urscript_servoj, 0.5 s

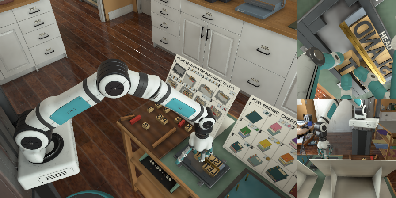R joints 11 53 80 1 47 57, 679 -113 73, 0 1 -100, 38 -92 -1, 24, tips 0 -20 147, 105 -34 136, 12 16 147, -12 16 147, -105 -34 136. Torso joints 727. Base. Camera 288 -684 1057, 21 70 -68, 94 -33 -5
servoj([0.1833, 0.9295, 1.3938, 0.0095, 0.8211, 0.9911])
rq_move(216)
set_thumb([0.000, -0.020, 0.147])
set_index([0.105, -0.034, 0.136])
set_middle([0.012, 0.016, 0.147])
set_ring([-0.012, 0.016, 0.147])
set_little([-0.105, -0.034, 0.136])
set_torso([0.727])
set_base([0.000, 0.000, 0.0000])

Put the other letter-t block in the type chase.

servoj([0.1957, 0.9437, 1.3830, 0.0030, 0.8112, 0.9919])
rq_move(240)
set_thumb([0.000, -0.017, 0.145])
set_index([0.108, -0.035, 0.133])
set_middle([0.011, 0.015, 0.145])
set_ring([-0.012, 0.015, 0.146])
set_base([0.000, 0.000, -0.0002])
